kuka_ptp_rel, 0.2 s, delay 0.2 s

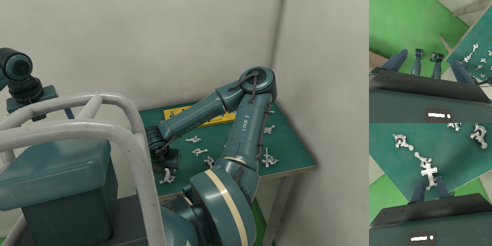R joints 116 50 -120 137 -99 80 123, 348 -208 43, 21 -16 -96, -60 -80 0, 28. L joints 125 18 -101 80 123 -97 61, 457 57 262, 0 0 -100, 0 -100 0, 110. Torso joints 258. Base. Camera -193 -57 773, 67 -28 -69, -45 -89 -7

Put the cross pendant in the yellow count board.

R: PTP_REL {A1 -1.28, A2 -0.29, A3 -0.62, A4 -0.14, A5 -1.70, A6 -0.53, A7 0.70}
R: GRIP(20.4)
